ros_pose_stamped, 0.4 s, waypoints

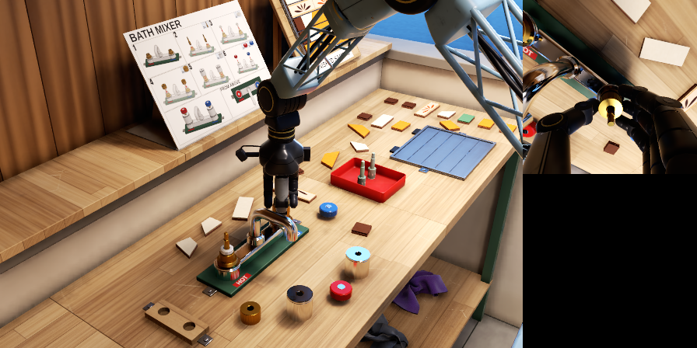R 756 -161 86, 0 1 -100, 58 -82 0, 35, tips 0 -29 176, 30 21 176, 0 29 178, -30 21 176. Camera 111 793 820, 52 -70 -49, -81 -59 -2
pose: {position: {x: 0.7558, y: -0.1608, z: 0.0863}, orientation: {x: -0.953, y: -0.302, z: -0.001, w: 0.002}}
gripper: {position: 0.0347}
thumb: {thumb_x: 0.0000, thumb_y: -0.0287, thumb_z: 0.1756}
index: {index_x: 0.0303, index_y: 0.0210, index_z: 0.1763}
middle: {middle_x: 0.0000, middle_y: 0.0294, middle_z: 0.1783}
ring: {ring_x: -0.0303, ring_y: 0.0215, ring_z: 0.1763}

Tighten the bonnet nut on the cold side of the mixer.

pose: {position: {x: 0.7565, y: -0.1615, z: 0.0861}, orientation: {x: -0.994, y: 0.106, z: -0.002, w: 0.003}}
gripper: {position: 0.0195}
thumb: {thumb_x: 0.0000, thumb_y: -0.0177, thumb_z: 0.1726}
index: {index_x: 0.0303, index_y: 0.0209, index_z: 0.1764}
middle: {middle_x: 0.0000, middle_y: 0.0194, middle_z: 0.1763}
ring: {ring_x: -0.0303, ring_y: 0.0204, ring_z: 0.1763}
